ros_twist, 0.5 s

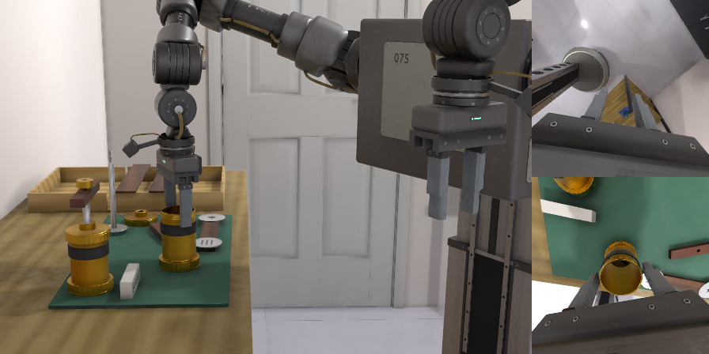R 421 -352 111, 0 0 -100, -14 -99 0, 75. L 371 270 265, 0 0 -100, 100 -3 0, 43. Base. Camera 1001 803 483, -55 -81 -23, -83 56 0

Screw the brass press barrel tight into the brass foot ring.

right_twist: {linear: {x: -0.002, y: -0.001, z: 0.002}, angular: {x: 0.00, y: 0.00, z: 1.03}}
right_gripper: {position: 0.075}
left_twist: {linear: {x: 0.000, y: 0.000, z: 0.000}, angular: {x: 0.00, y: 0.00, z: 0.00}}
left_gripper: {position: 0.043}
cmd_vel: {linear: {x: 0.000, y: 0.000}, angular: {z: 0.000}}
